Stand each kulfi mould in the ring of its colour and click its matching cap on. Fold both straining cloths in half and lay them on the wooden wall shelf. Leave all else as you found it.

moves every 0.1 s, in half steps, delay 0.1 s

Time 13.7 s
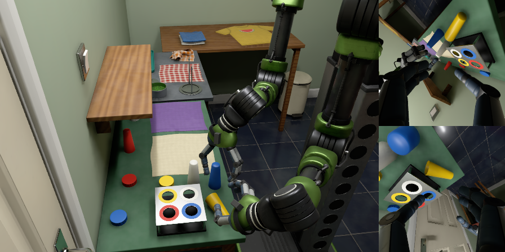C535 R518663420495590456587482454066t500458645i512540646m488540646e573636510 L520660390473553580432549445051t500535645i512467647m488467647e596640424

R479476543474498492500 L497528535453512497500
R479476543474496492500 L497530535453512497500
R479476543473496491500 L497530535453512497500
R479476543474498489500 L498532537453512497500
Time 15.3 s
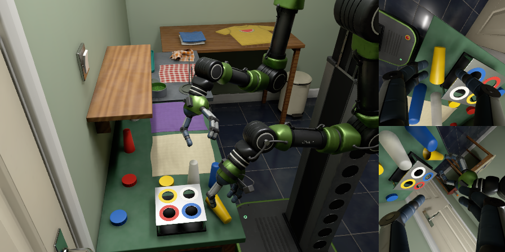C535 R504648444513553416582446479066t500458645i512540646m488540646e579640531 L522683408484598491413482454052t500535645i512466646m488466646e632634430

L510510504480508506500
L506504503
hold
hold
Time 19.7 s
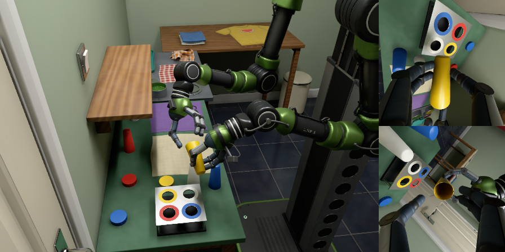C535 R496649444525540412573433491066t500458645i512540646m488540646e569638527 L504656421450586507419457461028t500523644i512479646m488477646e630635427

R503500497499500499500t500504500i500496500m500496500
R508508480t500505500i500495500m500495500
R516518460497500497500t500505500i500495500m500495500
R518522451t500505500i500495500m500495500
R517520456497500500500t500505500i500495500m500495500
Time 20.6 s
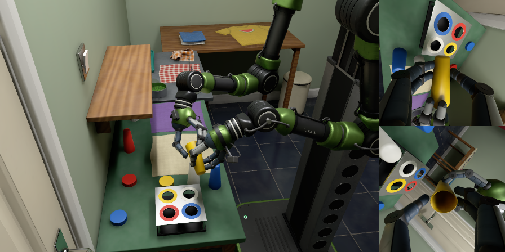C535 R498653434526538411573432492045t500468645i512530646m488530646e569638526 L504656421450586507419457461028t500523644i512479646m488477646e630635427

Rt500504500i500495500m500495500
Rt500504500i500500501m500495500
Rt500504500i500501500m500495500
Rt500502499i500497499m500498499
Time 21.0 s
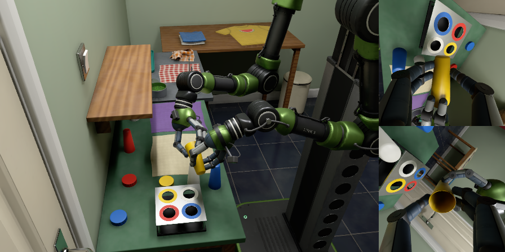C535 R499653434526538411573432492038t500473645i512528647m488526647e569638526 L504657421450586507419457461028t500523645i512479646m488477646e630635427

Rt500506498i500493498m500494498
Rt500508498i500492498m500493498
hold
Rt500509498m500492498 Lt500492498i500507498m500508498
Ri500492499 Lt500497499i500503499m500503499
Lt500501500i500499500m500499500
L504496501t500502500i500498500m500498500
Rt500509498i500492498 L504492501t500503500i500497500m500497500
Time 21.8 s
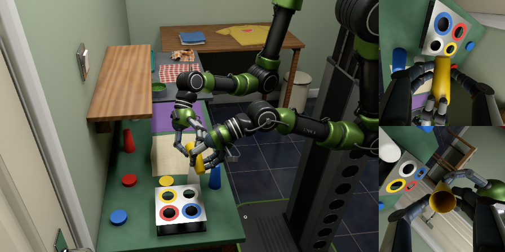C535 R499653434526538411573432492035t500474645i512526647m488525646e569638526 L504656421450586507419457461031t500524645i512478646m488476647e630635427

R500498503m500491498 L508486500t500504500i500496500m500496500
R499496504501500501500 L511480500t500511500i500488500m500489500
R494496503510500504500t500510497i500491498 L520470499i500489500
R490496499521500506500 L524462495
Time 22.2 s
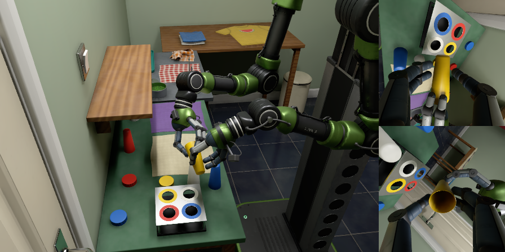C535 R498653435526539412573432492035t500474645i512526647m488525646e569638526 L505654421450586507419456461046t500532645i512470647m488469647e631634427

R486498492531502510500t500511497 L521466484501496499500t500503501i500496500
R484500485540502513500 L515480470503494494500
R481502479544502514500m500490498 L509492453505488491500
R479504472547502514500t500511497 L507498440505486489500
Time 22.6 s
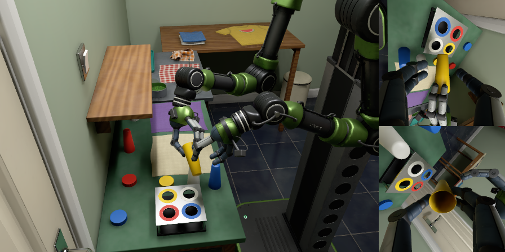C535 R495653433522559422577441477035t500474645i512526647m488525646e563636520 L508649417452587507419459458055t500537646i512464646m488465647e631634430

R479508469547504514500i500490498 L509502429507482487500
R479510467546504516500m500490497 L513506422508480486500
R478510465546502516500 L516508416509478484500
R476512464547502514500 L517510412509478484500
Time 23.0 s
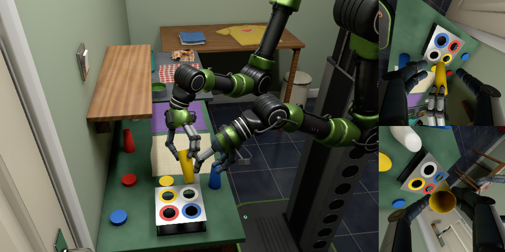C535 R491656428515578439581455462035t500474645i512526647m488525647e557632509 L509650405458590507421467448056t500537646i512464646m488465647e624636434

R474512464546502513500 L517510409509478484500
R471514464546502513500 L519512408509478484500
R468512467546502513500 L520510412509478484500
R468512470547502511500 L520510417511480486500
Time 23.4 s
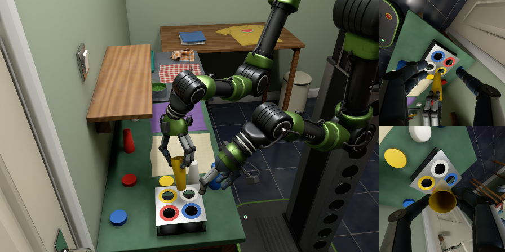C535 R486659422508592463583473452035t500474645i512526647m488525646e551624495 L512652389465594508426478436056t500537646i512464646m488464647e613639435

R470512474547502511500 L519508425510482487500
R474512478544500512500 L517508433508484488500
R478510485537500510500 L513506446505488491500
R483508489531500508500 L510504460504490493500
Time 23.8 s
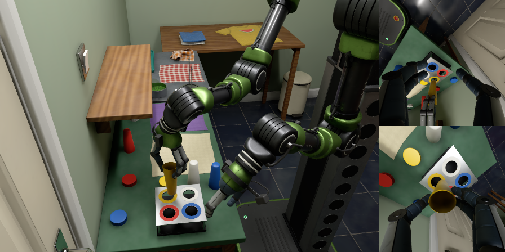C535 R480662418501600492584495446035t500474645i512526647m488525646e546612482 L516654375472596510433488427056t500537646i512464646m488464647e604640431

R491506495 L508502477
R496502499509500503500
hold
hold
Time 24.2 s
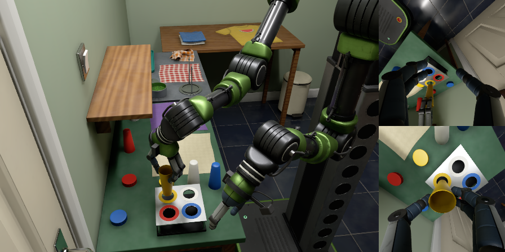C535 R478663417500600501584501446035t500474645i512526647m488525646e544608478 L516655371474596511434490425056t500537646i512464646m488464647e602640430

hold
R503498503
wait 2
L500498503
hold
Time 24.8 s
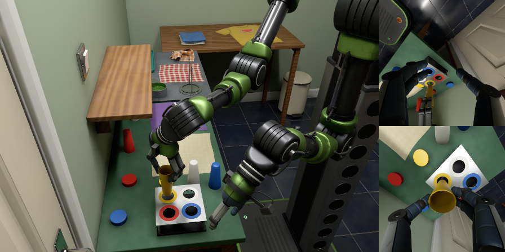C535 R478662417499600500584501446035t500474645i512526647m488525646e544608478 L516655372474596510434490425056t500537646i512464646m488464647e602640430

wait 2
R501508501
R503520503501500499500
R503538503
R503548503
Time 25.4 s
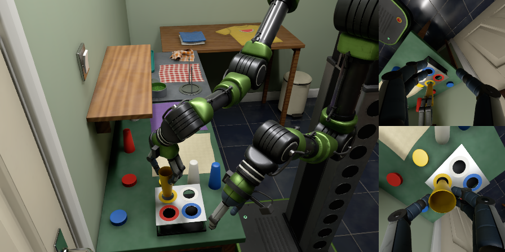C535 R478666417500600501584501446035t500474645i512526647m488525646e544607477 L516655372474596510434490425056t500537646i512464646m488464647e602640429

R501554501
R501552501
R501542501
R503528503
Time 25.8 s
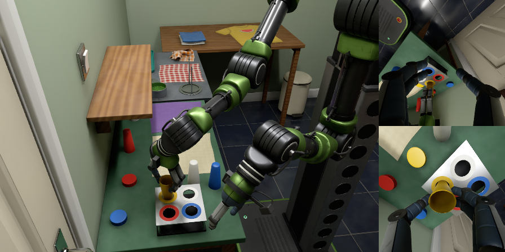C535 R478675417500600501584500446035t500474645i512526647m488525646e543606476 L516655372474596510434490425056t500537646i512464646m488464647e602640429

R503514503
hold
hold
hold
R501496501t500506499i500495499m500495499 L499498513506500503500t500505500i500495500m500495500
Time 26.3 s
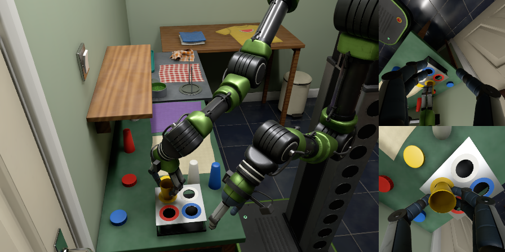C535 R478677417500600501584500446035t500474645i512526647m488525646e543605476 L516655372474596510434490425056t500537646i512464646m488464647e602640429

R501492501t500499500i500499500m500499500 L498498523514500505500
R502484504t500499500i500501500m500501500 L495498534520500508500
R502472504t500498500i500503500m500503500 L494498538524502509500i500498500m500498500
R502456504t500497500i500504500m500504500 L491496544529502511500
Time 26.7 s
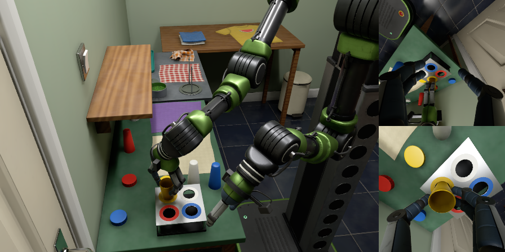C535 R478675417500600501584500446039t500472645i512528647m488526647e543606477 L515655376470593520434495425065t500541646i512460646m488460647e603640430

R502442504t500492500i500508500m500509500 L491496547531502513500m500499500
R502444516497502506500t500490500i500509500m500510500 L492498553534502513500
R502456532495506511500m500508500 L490498554536502515500
R502476557492510520500 L489498558537502513500
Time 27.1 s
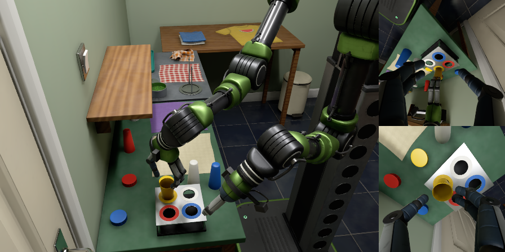C535 R478666420496600499583503444058t500462645i512537647m488536647e545610480 L513654386463584541433507426065t500542646i512460647m488459647e604640431

R498488572488512524500 L489498561539502515500
R493500589485514527500 L489500561540504516500
R486508599481516529500 L489500561541504514500
R477512608480518530500 L488500563541502514500
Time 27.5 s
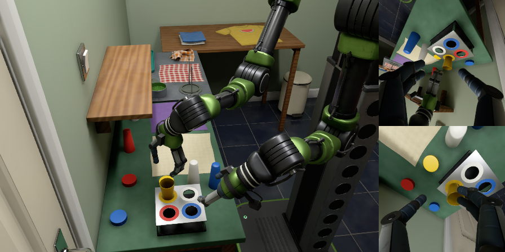C535 R476665433482598492578509438060t500461645i512538647m488537647e553624494 L511654396458570558431517429065t500542646i512460647m488459647e606640433

R468516615478518529500 L488500563541502514500
R459516621478518526500 L488500563541502514500
R452518626477520525500 L487500560540502516500
R447516626477520525500 L487500560540502516500
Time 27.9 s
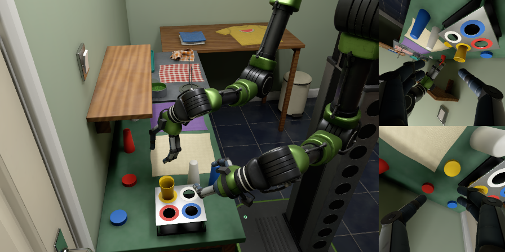C535 R469668453465592482568512428060t500461645i512538647m488537647e561634511 L508654407454550573429528436065t500542646i512460647m488459647e608639435

R444516626475520523500 L487500560539502515500
R441516623477518522500 L489500558537502513500
R440514619476518519500 L489500555536502512500
R438512612479516516500 L492500553533502512500
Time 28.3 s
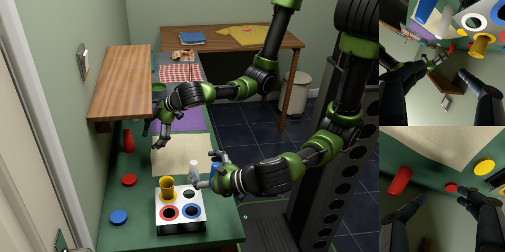C535 R459671474451583474558509419060t500461645i512538647m488537647e567638523 L506654417451528583425535444065t500542646i512460647m488459647e611639437

R438510604479516513500 L493500548530502512500
R440508592482514510500 L493500543527502512500
R444506579483512509500 L493500537524502509500
R451502564487510507500 L495500528519502507500
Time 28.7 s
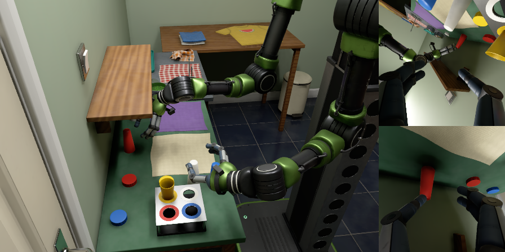C535 R447672492443576469550502414060t500461645i512538647m488537647e567638527 L504653425451509587422540452065t500542646i512460647m488459647e613638438

R460502548490508505500 L498500523516500504500
R477500528 L499498513
L502498507504500501500
hold
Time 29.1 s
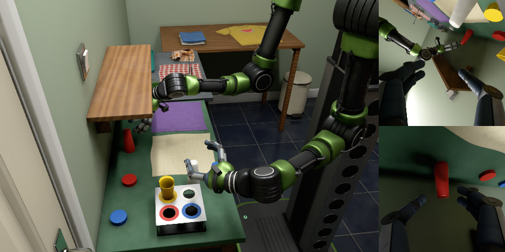C535 R442673496441574468548500412060t500461645i512538647m488537647e565638528 L503653428451504587421541454065t500542646i512460647m488459647e614638438

hold
hold
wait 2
R484520491499500501500t500505501i500495500m500495500
R468540481
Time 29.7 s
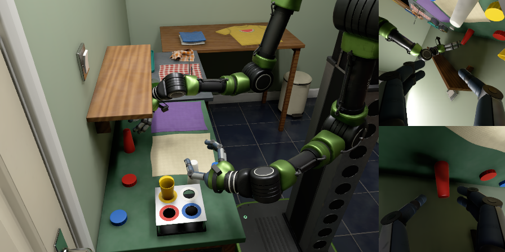C535 R441674496441574468548500412056t500463646i512536647m488535647e564638528 L503653428451504587421541454065t500542646i512460647m488459647e614638438

R461550477t500505500i500495500m500495500
R467542482t500505500i500494500m500495500 L500500500
R480526489t500506500i500494500m500495500
Rt500505500i500494500m500494500
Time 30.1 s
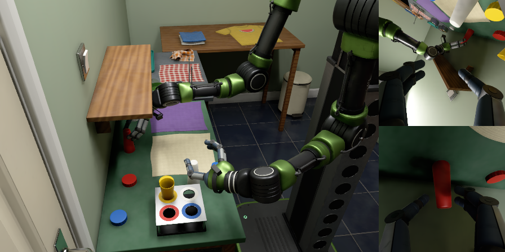C535 R435681493441574467548500412045t500469646i512530647m488530647e558636525 L503653428451504587421541454065t500542646i512460647m488459647e614638438

Rt500506500i500494500m500494500
Rt500506500i500494500m500494500
Rt500506500i500494500m500494500
Rt500506500i500494500m500494500
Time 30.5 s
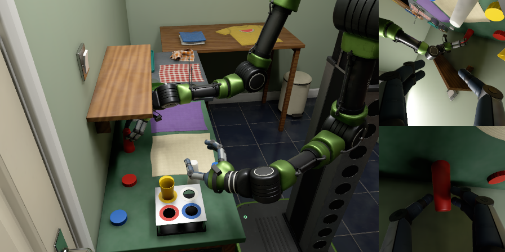C535 R435681492441573467548500412031t500476646i512523647m488523647e558636525 L503653428451504587421541454065t500542646i512460647m488459647e614638438

Rt500503500i500497500m500494500
Rt500500499i500499499m500494499
Rt500505498i500495498m500497499
Rt500511497i500492498m500495498
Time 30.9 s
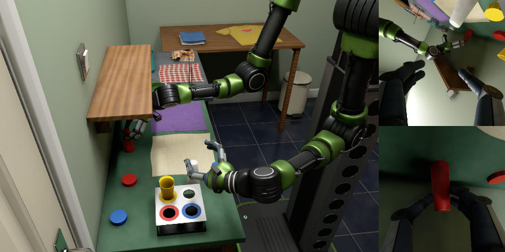C535 R435681492441574467548500412028t500476646i512522647m488520647e558636525 L503653428451504587421541454065t500542646i512460647m488459647e614638438

Rt500516495i500489497m500492497
R503496500i500488497m500491497
R503488500i500488496m500490496
R503480500499500499500 L503500503501502501500
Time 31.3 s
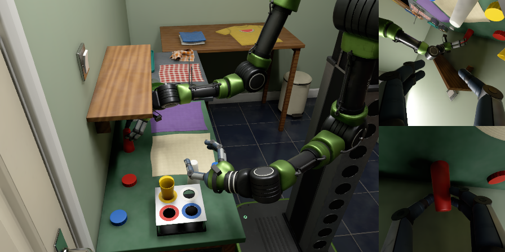C535 R435681492441574467548500412025t500479645i512522647m488520646e558636525 L503653428451504587421541454065t500542646i512460647m488459647e614638438

R513472495489500497500
R525470491479500496500m500490497 L503498506504504501500
R541470486467500494500 L503498506504504501500
R550468482460500490500 L503498506504506501500
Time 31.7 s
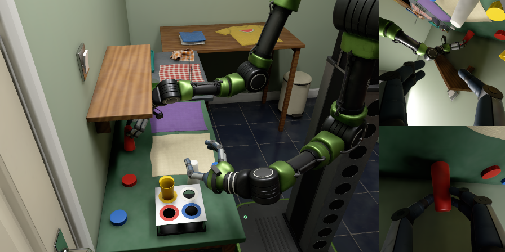C535 R439676491442571460548490413025t500479645i512522647m488520646e561637527 L503653428453502588420542457065t500542646i512460647m488459647e614638437

R560468477454498487500 L503500506503506500500
R567466470453498486500 L503500506503506500500
R574466468453498486500 L503500506504504501500
R580464465456498486500 L503498506504506501500
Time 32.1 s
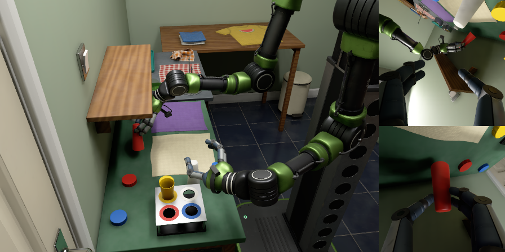C535 R450671486448562441546463419025t500479645i512522647m488520646e569639530 L504653429456500590419542460065t500542646i512460647m488459647e613639436

R584464464456498486500 L503498506504506501500
R584464461453496486500 L503498506504506501500
R585464460453496486500 L503500506506506500500
R587464461453496486500 L504500507506506500500
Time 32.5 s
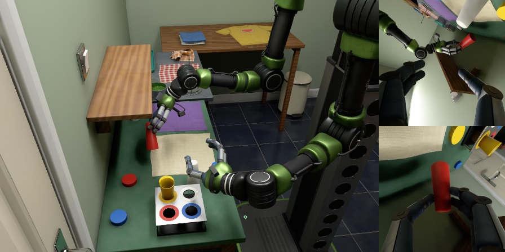C535 R464664478453548426543439434025t500479645i512522647m488520646e579640534 L504653430459497591417543464065t500542646i512460647m488459647e612639436

R588464459454498484500 L503498508504506501500
R585464460454496484500 L503498508504506501500
R582466460454496484500 L503498508504506501500
R580468460454496484500 L503500506504504501500
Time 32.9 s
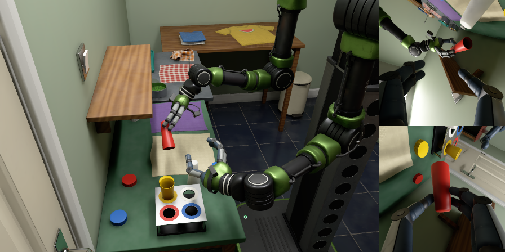C535 R479658471458530414537420454025t500479645i512522647m488520646e590640537 L504653432463494593416544469065t500542646i512460647m488459647e611639435

R575470461454498484500 L504498507504504501500
R571474463454498484500 L504498507504504501500
R563476466454498484500 L503498508503504500500
R556480470457498484500 L503498508503504500500
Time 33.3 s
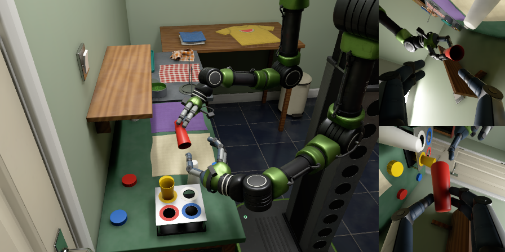C535 R491653464460510409529407478025t500479645i512522647m488520646e599639541 L505653433465491593415544472065t500542646i512460647m488459647e610639434

R543484475461498485500 L503498508
R533488479469498490500 L506498508501504501500
R521494487480498492500 L504498507
hold
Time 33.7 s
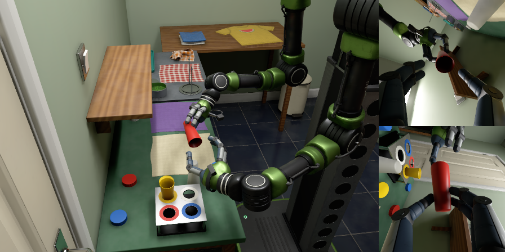C535 R497650460461494408522403497025t500479645i512522647m488520646e603638543 L505653434467490594414544474065t500542646i512460647m488459647e610639434

hold
R501498501
R501498501
L500498503t500496500i500504500m500504500
L489496520500504500500t500495500i500505500m500505500
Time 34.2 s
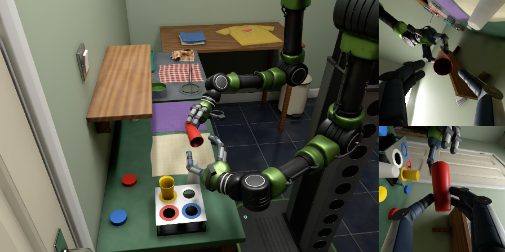C535 R498650460462494408521402498025t500479645i512522647m488520646e603638543 L505653434467490594414544474064t500541646i512460647m488460647e610639434

L480494539500508500500t500495500i500505500m500505500
L477494550t500495500i500505500m500505500
L482494549t500495500i500505500m500505500
L491496533t500495500i500505500m500505500
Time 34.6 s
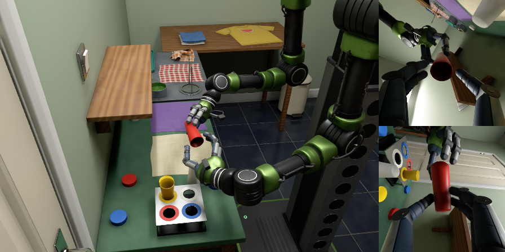C535 R497650460462494408521402498025t500479645i512522647m488520646e603638543 L501652442471490595413544478050t500534646i512467647m488467647e610639432

Lt500494500i500505500m500505500
Lt500494500i500505500m500505500
Lt500494500i500505500m500505500
Lt500494500i500505500m500505500
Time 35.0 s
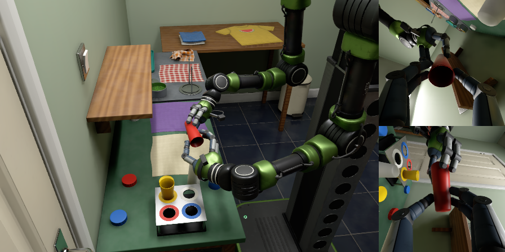C535 R498650460462494408521402498025t500479645i512522647m488520646e603638543 L501652443470490595413544477038t500527646i512473647m488472647e610639432

Lt500499500i500505500m500505500
Lt500498499i500501500m500501500
Lt500493498i500504499m500504499
Lt500487496i500507498m500507498
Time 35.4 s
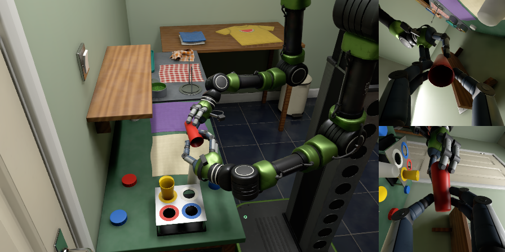C535 R498650460462494408521402498025t500479645i512522647m488520646e603638543 L501652443470490595413544477035t500526646i512474647m488474647e610639432

Lt500485495i500510497m500510497
hold
Li500511497m500511497
Lt500487496
L501498499
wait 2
R505500510t500506498i500494498m500495498 L504500493
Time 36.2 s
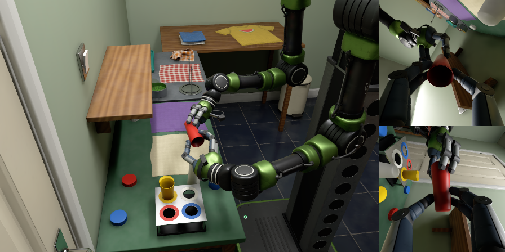C535 R498650460462494408521402498025t500479645i512522647m488520646e603638543 L501652443470490595413544477034t500525645i512474647m488474647e610639432

R510500518501500501500t500501500i500499500m500499500 L505500486499500501500
R515504522510496507500t500499500i500501500m500502500 L506500476489502497500
R517506519522492512500t500497500i500503500m500503500 L505498469476502494500
R520510511532488516500t500496500i500505500m500504500 L503498462463502490500
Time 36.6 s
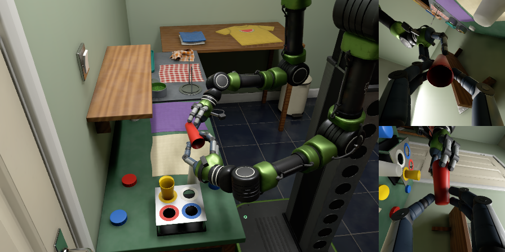C535 R499651463464497407524403493028t500477645i512522647m488522647e605638543 L502652440471496596413544476034t500525645i512474647m488474647e609640432

R521514504539484517500t500492500i500508500m500508500 L502500458456504488500
R521516498541484517500t500488500i500512500m500513500 L500502453454504487500
R522516494541482517500t500490500 L499502449454504487500
R525516488540484519500 L496502446454504487500
